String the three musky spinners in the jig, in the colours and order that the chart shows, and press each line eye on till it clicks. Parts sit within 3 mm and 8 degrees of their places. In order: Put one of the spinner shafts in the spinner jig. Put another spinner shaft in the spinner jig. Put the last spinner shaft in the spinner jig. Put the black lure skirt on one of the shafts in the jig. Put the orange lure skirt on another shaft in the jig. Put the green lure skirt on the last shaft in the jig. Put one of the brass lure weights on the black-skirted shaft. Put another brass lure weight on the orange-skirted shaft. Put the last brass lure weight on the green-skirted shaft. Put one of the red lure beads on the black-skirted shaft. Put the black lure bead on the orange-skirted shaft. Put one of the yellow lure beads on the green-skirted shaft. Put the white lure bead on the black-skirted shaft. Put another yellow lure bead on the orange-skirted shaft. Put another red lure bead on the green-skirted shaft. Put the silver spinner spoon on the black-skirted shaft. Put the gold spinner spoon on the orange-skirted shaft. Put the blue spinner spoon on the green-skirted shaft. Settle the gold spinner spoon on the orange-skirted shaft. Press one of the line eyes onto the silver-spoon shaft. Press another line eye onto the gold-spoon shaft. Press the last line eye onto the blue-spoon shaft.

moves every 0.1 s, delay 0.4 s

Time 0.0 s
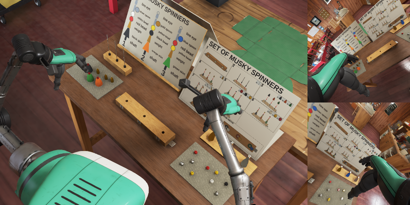C553 R553726403500600499573500569096t515488623i521606624m504606625r487607622l472604602e558717314 L433714436501600500427501431096t515512623i521394624m504394625r487393622l472396602e367733405

hold
Rm500498500
Ri498500500m500481499r500489501l500498501
Ri496500500m500456485r500458494l502476507
Ri495500500m502444462r502436467l506446496
Rm502458456r503448447l507438468
Ri498500500m502481468r502475456l504461454
Rl502488462
Rm500498493
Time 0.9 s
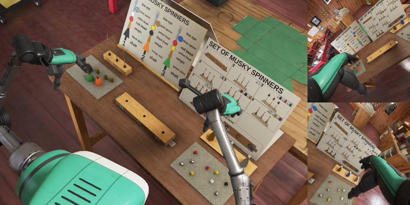C553 R553726403500600499573500569086t515488623i518605624m504574618r487579621l473590608e558717314 L433714436501600500427501431096t515512623i521394624m504394625r487393622l472396602e367733405

Rm500500495r500501495l501500494
Rr500500498l500500498 Lm500502500
Rr500500498l500500499 Li498500500m500519499r500511501l500502501
Rr500500498 Li496500500m500544485r500542494l502524507
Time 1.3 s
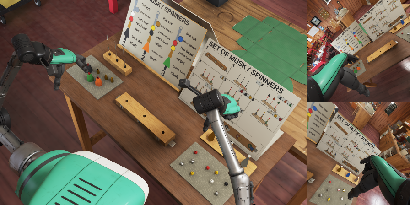C553 R553726403500600499573500569071t515488623i516605624m506544579r490539571l478539563e558717314 L433714436501600500427501431096t515512623i521394624m504394625r487393622l472396602e367733405

Rr500500498 Li495500500m502556462r502564467l506554496
Lm502542456r503552448l507562468
Rr500501499 Li498500500m502519468r502523454l504539454
Lr501504475l502512462
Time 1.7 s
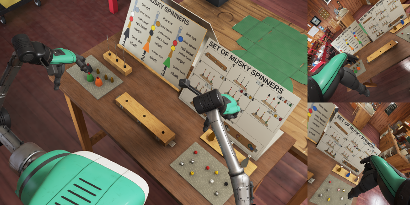C553 R553726403500600499573500569072t515488623i516605624m506544574r490539568l479539560e558717314 L433714436501600500427501431096t515512623i520394624m504405625r487400622l472397603e367733405

Lm500501493
Lm500500495r500501497
R500496499e499494499 L500497499r500500498l500500498
R499490499e497485494 L499491499e502495504
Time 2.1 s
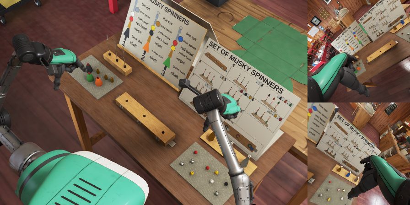C553 R553726403500600499573500569072t515488623i516605624m506544574r490540566l479539560e558717314 L433714436501600500427501431071t515512623i516396624m506456580r490459571l478462570e367733405

R498481498501500499500e495473492 L498483498e502488504
R498474498e494467492 L498476498501500499500e503482505
R499475498e493470494 L499477498e502481504
R500482499e495478496 L500482499e501484502
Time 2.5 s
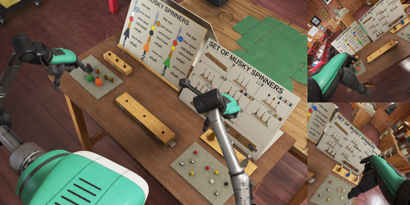C553 R553725403500600499573500569072t515488623i516605624m506544574r490540566l479539560e558716314 L433713436501600500427501431072t515512623i516395624m506456574r490460566l479461560e367733405

R501485501e495482497 L501485501e499484500
R501486501e496482497 L501486501e498484498
R500485500e496481496 L500485500e498483498
R499485499e496480496 L500484499e498484499
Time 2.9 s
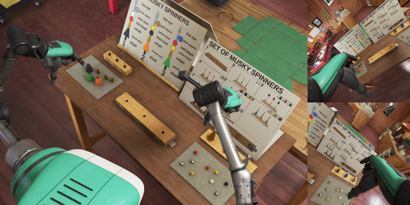C553 R552716402501600500572499569072t515488623i516605624m506544574r490540566l479539560e556704311 L432704435501600501428502431072t515512623i516395624m506456574r490460566l478461560e368727406

R500484499e496480496 L500484499e499484499
R500484500e496481498 L501484500e499483499
R501482501e495478497 L501482501e498481498
R500480501e494475497 L501480501e498478498
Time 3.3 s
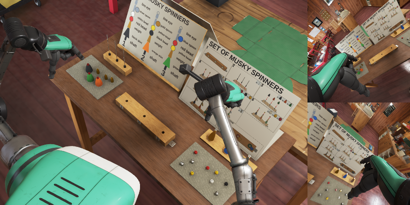C553 R552710402501600500572500569072t515488623i516605624m506544574r490540566l479539560e554697310 L432698435501600501428502431072t515512623i516395624m506456574r490460566l478461560e368720406

R500481500e495475496 L500481500e498478498
R500482500e495476496 L501481500499500500500e499479498
R501485501e496478497 L501484501e499482499
R502492501500500501500e498483497 L502491501e500489500
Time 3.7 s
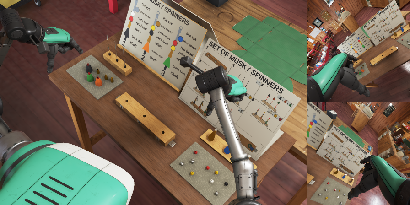C553 R552702402501600500572500569072t515488623i516605624m506544574r490540566l479539560e552688308 L432690436501600501428502431072t515512623i516395624m506456574r490460566l478461560e367713405

L502497501500501501500e500496500
R501502500
L500500500500500500500
hold
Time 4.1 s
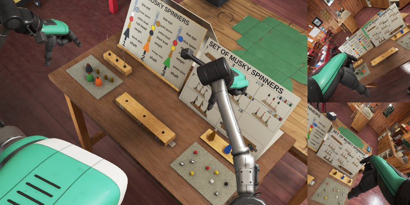C553 R552696403501600500572500569072t515488623i516605624m506544574r490540566l479539560e549678307 L432683436501600500428501431072t515512623i516395624m506456574r490460566l478461560e367704405

hold
B500501500
B500506500
B500515500
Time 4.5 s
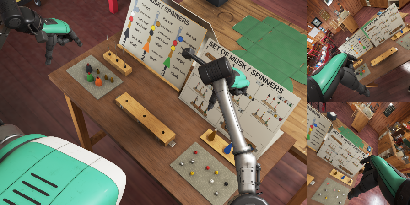C553 R553696403500600500572500569072t515488623i516605624m506544574r490540566l479539560e549676306 L433683436501600500427500431072t515512623i516395624m506456574r490460566l478461560e367703405

B500523500
R496499504 B500531500
B500537500
B500544499
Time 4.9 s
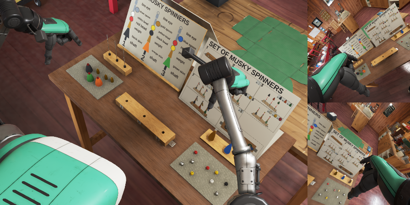C553 R552696403500600500572500569072t515488623i516605624m506544574r490540566l479539560e549676307 L432683436500600501427501431072t515512623i516395624m506456574r490460566l478461560e366703406

B500548499
B500552500
B500554500
B500555500
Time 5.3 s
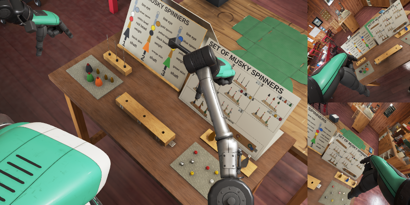C553 R542696413500600500572500569072t515488623i516605624m506544574r490540566l479539560e541676316 L422683447501600500427501431072t515512623i516395624m506456574r490460566l478461560e358703414

B500555500
B500553500
B500550499
B500545499
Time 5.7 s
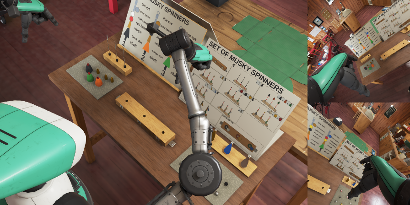C553 R528696429500600500573500569072t515488623i516605624m506544574r490540566l479539560e526676331 L408683462501600500427501431072t515512623i516395624m506456574r490460566l478461560e344703429

B500540500
B500534500
B500526500
B500518500
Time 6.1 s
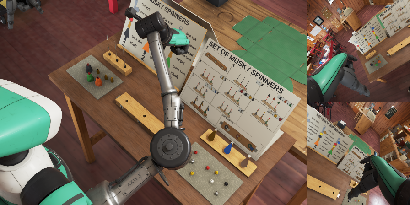C553 R513696444500600500573500569072t515488623i516605624m506544574r490540566l479539560e511676346 L393683478501600500427501431072t515512623i516395624m506456574r490460566l478461560e329703445

R502500497500500500500 B500509500
hold
hold
R502499498
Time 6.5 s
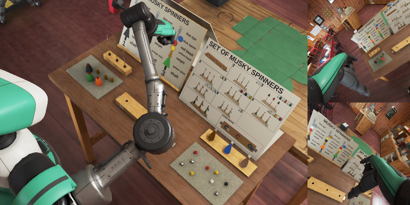C553 R504696454500600500573500569072t515488623i516605624m506544574r490540566l479539560e501676356 L384684488501600500427501431072t515512623i516395624m506456574r490460566l478461560e320703456

hold
hold
hold
hold
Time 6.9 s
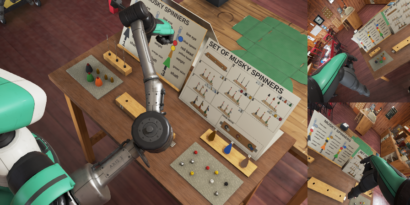C553 R504696454500600500573500569072t515488623i516605624m506544574r490540566l479539560e500676358 L384683488501600500427501431072t515512623i516395624m506456574r490460566l478461560e318703457

hold
R504506493502500502500t500503501i500497501 L505505504t500497501i500503501
R507513486505501504500t500509501i499492501 L509512511499499499500t500491501i499508501
R513524475508502507500t500511501i500489501 L516523519498498498500t500489501i500511501
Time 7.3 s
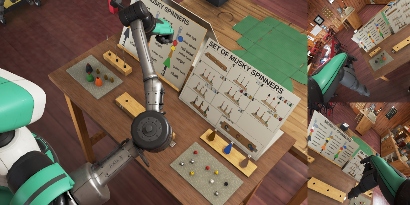C553 R503696455500600500573500569072t515488623i516605624m506544574r490540566l479539560e500676358 L383683488501600500427501431072t515512623i516395624m506456574r490460566l478461560e318703457

R518531467511502509500t500512501i500488500 L522530525498498497500t500488501i500512500
R521537461513502511500t500510497i500487491 L527535529497498497500t500490497i500513491
R521538458513502512500t500511491i500487485 L528537531497497496500t500489491i500513485
R521540458513502512500t500512484i500488484 L527538532498497496500t500488484i500512484
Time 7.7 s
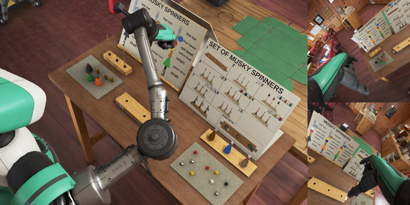C553 R505699451497600504573499568063t515494624i515599625m506544574r490540566l479539560e503678354 L386687491502600499428501431063t515506624i515401625m506456574r490460566l478461560e318704457

R521539459513502512500t500510485i501490490 L526538532498497496500t500490485i501510490
R520540459513502512500t501510490i502490496 L526538532498497496500t501490490i502510496
R521540459513502512500t501511496i501491499 L527538532498497496500t501489496i501509499
R521541459514502512500t501509499i500495500 L527538532498497496500t501490499i500505500
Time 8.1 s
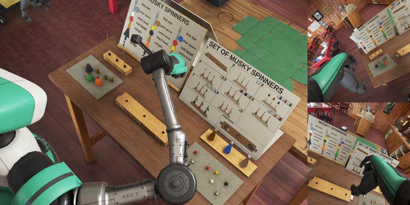C553 R512714436483596522576498565039t515509619i515581614m506544574r490540566l479539560e514692331 L397701503506600495430500428039t515491619i515419614m506456574r490460566l478461560e318706457

R521540459514502512500t501509499i500495500 L527537532498497496500t501490499i500505500
R520541459513502512500t500500499i501496499m500500499l500500499 L527537533498497496500t500498500i500502500e519473511
R520540460513502512500t500495500i500498500m501500500l501500500 L526537533498497495500t500499498i501508497m500500498r500499498l501500498e525475513
R518536465512502510500t500499500i500499500 L525535530t500504500i500502500m500500501r500499500l501500500
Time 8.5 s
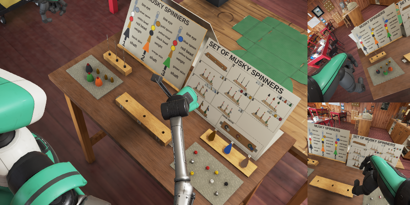C553 R520730420469586541578498563020t516522607i517569608m506544574r490540566l479539560e513704303 L409717516511599491433500426020t516478607i517431608m506456574r490460566l478461560e320701459

R517531470511502509500t501503500m500500501 L522529527499498496500t501498500m500500501r500500501
R514526474509502507500 L520527524499497496500t500497500i500502500m500500501r500500501l500500501
R511519481506502505500t500503499i501496499m499500500 L519526524499497496500t501489496i502510495m500500497r500500498l500500498
R506513487504501504500t501509497i502490496m500500497r500500498l500500498 L519525523499498497500t500498500i500500501m500499500r499500500l500500499
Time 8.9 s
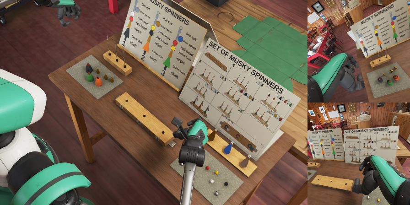C553 R527746404457570557580499560017t517523606i517566607m506544574r490540566l479539559e504706282 L420732528516598487435500424012t517473606i518436607m506457573r490460565l479461559e328689463

R504509492t500501500i500499500m500500499r500499500l499500500 L520529522498498497500i499497502m500500501r500500501l500500501
R502505495501500501500i499503501m500500501r500500501l500500501 L524536521498497496500i499494503l500500501
Rr500500501l500500501 L526543516498497496500e538517511
L527547504498497496500e536513508
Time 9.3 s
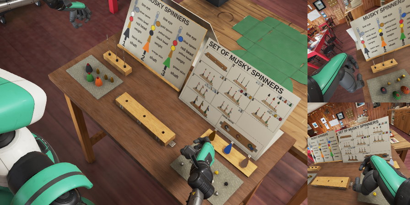C553 R531755394453559566581500558011t517527606i518564607m506543574r490540566l479539560e499706275 L428743538520597485438500422004t517468604i519441605m506457573r490460565l479461559e341685468

L525547494498498496500e536505503
L521541489498498496500e533498501
L511526492e523497499
R500499500 L504510496500498499500e509497499
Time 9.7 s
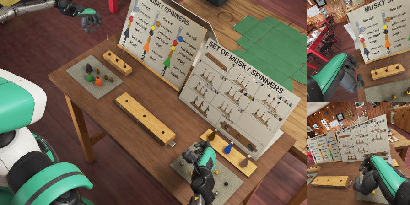C553 R532757393453558567581500558010t518528606i518565607m506543574r490540566l479539560e498706275 L438759545525595481440500420009t517470606i518435608m506457574r490460566l479461560e356690473

Le500499500
hold
hold
L501503496501500500500
